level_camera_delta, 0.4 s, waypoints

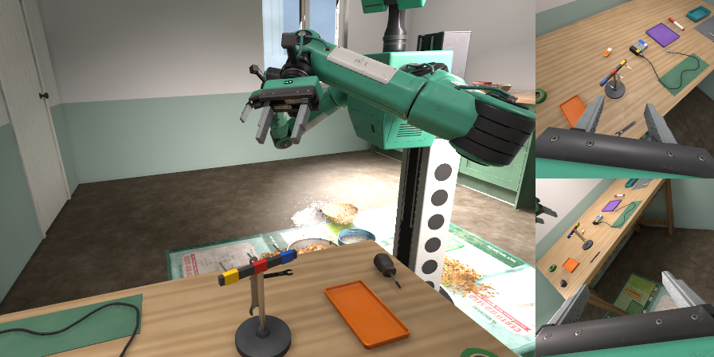R -38 159 1112, -32 50 -80, -83 27 49, 110. L 15 127 606, -30 69 -66, -88 7 47, 61. Camera 430, -1 33 95, 100 3 0

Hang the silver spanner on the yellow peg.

R500499501 L473542479494465500488
